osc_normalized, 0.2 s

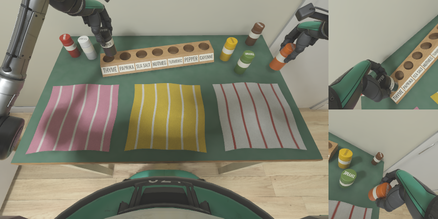R 535 -422 117, 0 0 -100, 97 -25 0, 37, tips 15 18 124, 24 70 125, 6 70 125, -10 43 56, -22 42 51. L 569 197 157, 0 -1 -100, -100 8 0, 37, tips 16 -19 124, 24 -70 125, 6 -71 125, -10 -42 56, -22 -42 51. Base. Head 0 55. Camera 122 0 481, 47 0 -88, 0 -100 0

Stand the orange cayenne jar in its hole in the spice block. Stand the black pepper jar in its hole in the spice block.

[0.005, -0.001, 0.049, 0.000, 0.000, 0.000, 0.55, 0.000, 0.000, 0.000, 0.000, 0.000, 0.000, 0.000, 0.000, 0.000, 0.000, 0.000, 0.000, 0.000, 0.000, 0.000, 0.072, -0.230, -0.003, 0.005, 0.010, -0.084, 0.54, 0.000, 0.000, 0.000, 0.000, 0.000, 0.000, 0.000, 0.000, 0.000, 0.000, 0.000, 0.000, 0.000, 0.000, 0.000, 0.000, 0.000, 0.000, 0.000, 0.000]
